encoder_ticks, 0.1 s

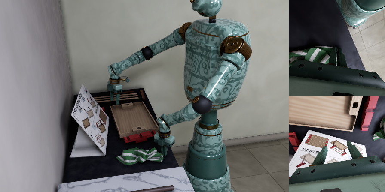R joints 54 39 -62 74 89 -95 44, 523 -297 225, 9 2 -100, -23 97 0, 64. L joints 46 14 -101 66 69 -65 123, 348 82 13, 1 0 -100, -59 81 -1, 5. Torso joints 521. Base. Camera 924 1335 1002, -32 -85 -41, -93 36 -3
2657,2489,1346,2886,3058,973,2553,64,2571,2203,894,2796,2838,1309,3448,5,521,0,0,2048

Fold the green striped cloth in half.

2658,2488,1346,2886,3058,972,2553,64,2569,2200,893,2787,2842,1309,3443,0,521,0,0,2048
